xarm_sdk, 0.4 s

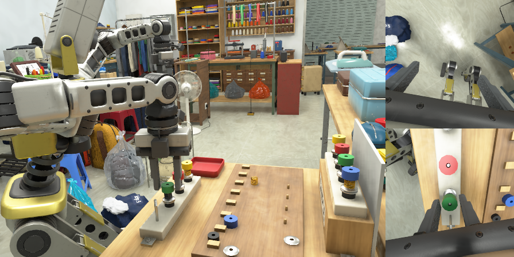R 206 -402 75, 0 0 -100, 87 -49 0, 35. L 404 199 212, 0 0 -100, 0 -100 0, 110. Base. Camera 32 -1014 377, 35 89 -27, 92 -38 -6
right.set_servo_cartesian([206.3, -401.8, 74.5, 180.0, -0.2, 60.5])
right.set_gripper_position(273)
left.set_servo_cartesian([403.7, 198.9, 212.0, 179.9, 0.0, 0.0])
left.set_gripper_position(850)
base.move(0.0, 0.0, 0.0)

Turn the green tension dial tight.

right.set_servo_cartesian([206.5, -402.2, 74.7, 179.8, 0.2, 105.1])
right.set_gripper_position(269)
left.set_servo_cartesian([403.7, 199.0, 212.0, 179.9, 0.0, 0.0])
